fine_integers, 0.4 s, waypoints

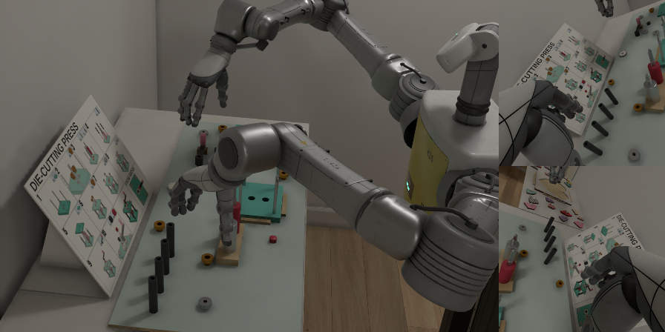R 591 -218 258, 0 0 -100, 64 77 0, 104, tips 9 -10 133, 25 112 135, 7 113 135, -11 113 131. L 590 223 256, 0 0 -100, -64 77 0, 104, tips 9 10 133, 25 -112 135, 6 -113 135, -11 -113 131. Base. Camera 594 1196 958, -6 -86 -51, -100 4 5
59130,-21777,25781,-10753,-29483,11,10370,875,-1001,13306,2490,11228,13491,652,11269,13534,-1139,11311,13134,58993,22316,25551,10754,-29482,15,10370,876,998,13307,2487,-11242,13486,649,-11268,13529,-1137,-11324,13130,0,0,0

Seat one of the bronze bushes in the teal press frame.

59100,-21913,25766,-10755,-29488,-2,10370,877,-993,13308,2491,11221,13493,655,11266,13535,-1140,11305,13136,58962,22179,25582,10762,-29486,9,10370,877,993,13309,2492,-11245,13485,649,-11259,13531,-1139,-11323,13130,-8708,-7229,-776
